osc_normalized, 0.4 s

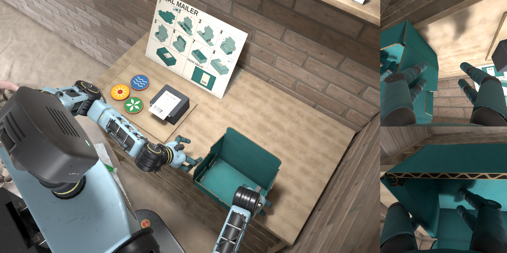R 487 -195 827, 39 2 -92, -22 97 -7, 52, tips 19 -34 131, 19 34 131, -19 33 131, -19 -34 131. L 391 60 925, 66 -3 -75, 11 99 5, 58, tips 18 37 131, 19 -37 131, -19 -41 131, -19 37 131. Base. Camera 117 -311 1989, 28 38 -88, 79 -61 -1

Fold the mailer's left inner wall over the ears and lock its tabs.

[0.000, 0.000, 0.000, 0.000, 0.000, 0.000, -0.20, 0.000, 0.000, 0.000, 0.000, 0.007, 0.005, 0.000, 0.000, 0.000, 0.000, 0.000, 0.000, 0.178, -0.121, 0.020, -0.178, -0.110, 0.213, -0.16, 0.000, 0.007, 0.000, 0.000, -0.007, 0.000, 0.000, 0.000, 0.000, 0.000, 0.007, 0.000, 0.000, 0.000, 0.000]
